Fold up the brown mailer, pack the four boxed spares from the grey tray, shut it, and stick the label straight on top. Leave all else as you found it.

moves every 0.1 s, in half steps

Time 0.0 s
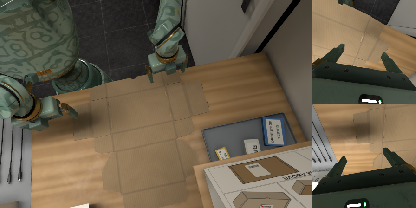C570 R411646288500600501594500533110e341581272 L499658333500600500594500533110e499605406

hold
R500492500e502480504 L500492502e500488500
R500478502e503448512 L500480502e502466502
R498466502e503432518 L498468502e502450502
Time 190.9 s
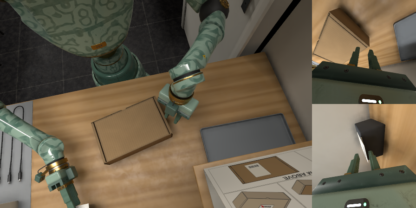C570 R420675222545520413496598520028e343633309 L503660293484596475584500445026e537624372

R503494492
hold
hold
hold
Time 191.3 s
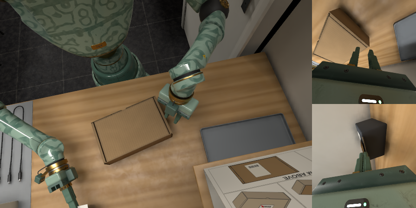C570 R421674221545519413496598520000e344632308 L503660293484596475584500445026e537625372

R497488516e484488499
R494474532
R491454539
R493440542
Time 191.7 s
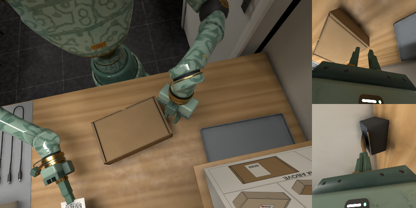C570 R419667227545520413496598520000e338629309 L503660293484596475584500445026e537624372

R499434544
R506438549500498500500
R525454562502496500500
R542474575502494500500e500500500
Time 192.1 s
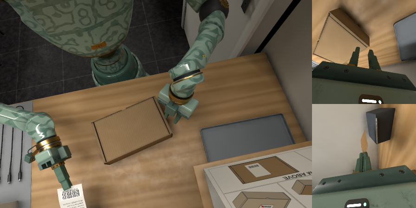C570 R423656240546521414495598521000e331625310 L503660293484596475584500445026e537624372

R554484584500492500500e510510501
R556488586500492500500e518520503
R558492589502492500500
R558494589502492500500
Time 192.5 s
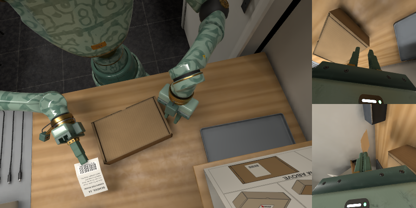C570 R435654259551522417494597522000e335629310 L503660293484596475584500445026e537624372

R556498586502492500500
R554504584502492500500
R554508584500492500500e541536511
R552510582500492500500e545534513
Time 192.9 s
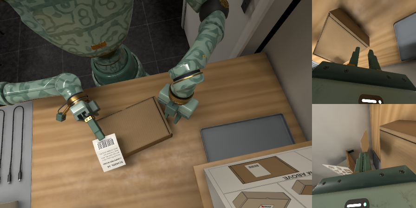C570 R446655277556523420492597522000e343637313 L503660293484596475584500445026e537624372

R550514580502492500500e545538519
R550514580502492500500e548538524
R552516582502492500500e550538526
R549514574502494500500e548534528
